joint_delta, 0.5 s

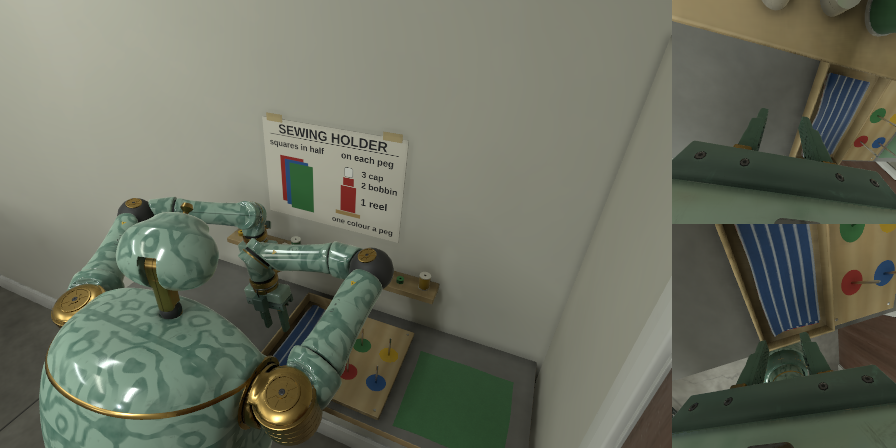R joints 118 10 -100 110 -110 107 -116, 391 -20 935, 0 -18 -98, -1 -98 18, 44. L joints 115 32 -102 94 131 -89 86, 541 110 935, 1 -17 -98, 0 -98 17, 44. Torso joints 237. Base. Camera -267 -500 1749, 76 36 -53, 43 -90 1

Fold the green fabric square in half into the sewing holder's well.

R493572513421510475497510 L545540488589527417456510 B500500500
